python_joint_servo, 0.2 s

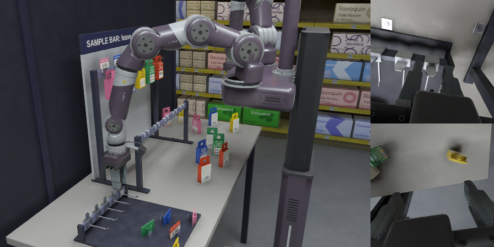R joints 51 15 35 125 1 5 -51, 216 -376 1079, 0 0 -100, -1 -100 0, 94. L joints 27 69 21 74 0 16 -27, 428 380 885, -1 0 -100, 0 -100 0, 31. Torso joints 916. Base. Camera -136 1253 1480, 32 -88 -35, -94 -35 1
right.servo_j([0.883, 0.255, 0.610, 2.184, 0.012, 0.090, -0.887])
right.gripper.move(0.094)
left.servo_j([0.479, 1.212, 0.361, 1.290, -0.007, 0.286, -0.471])
left.gripper.move(0.031)
torso.move(0.916)
base.move(0.000, 0.000, 0.000)

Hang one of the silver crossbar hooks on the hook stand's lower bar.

right.servo_j([0.882, 0.255, 0.610, 2.184, 0.009, 0.090, -0.884])
left.servo_j([0.478, 1.227, 0.362, 1.280, -0.007, 0.275, -0.471])
